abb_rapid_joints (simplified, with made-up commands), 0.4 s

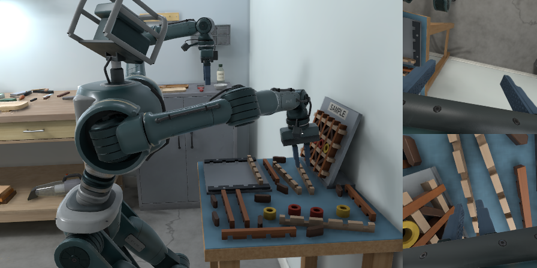R joints 103 0 -110 55 105 -76 -31, 586 13 59, 15 0 -99, -98 10 -15, 21. L joints 14 129 6 108 133 -98 18, 307 394 280, 0 0 -100, 0 100 0, 110. Torso joints 325. Base. Camera 235 -1035 491, 3 96 -29, 100 -4 -3
T_ROB_R: MoveAbsJ [102.6,-0.4,-109.7,54.8,104.7,-76.4,-31.4], v10, fine, tool0;
T_ROB_R: g_MoveTo 21.1;
T_ROB_L: MoveAbsJ [14.4,128.6,6.4,107.5,133.1,-97.7,17.8], v10, fine, tool0;
T_ROB_L: g_MoveTo 110.0;
Set_torso [325.2];
Set_base [0.0,0.0,0.0];

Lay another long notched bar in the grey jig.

T_ROB_R: MoveAbsJ [101.6,-0.7,-109.9,54.4,104.0,-75.6,-31.4], v30, fine, tool0;
Set_base [0.0,-0.2,0.0];
